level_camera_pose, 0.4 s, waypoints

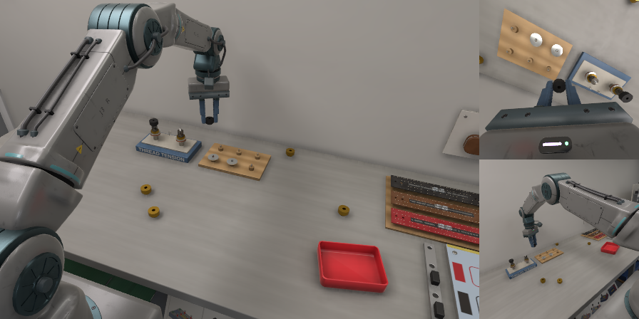R -76 494 890, 0 100 -1, -98 0 -19, 24. Base. Camera 1435, 2 58 81, 100 -3 0
R481623472500600499402500481024 B500500500

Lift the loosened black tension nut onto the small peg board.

R488630472500600499400500495018
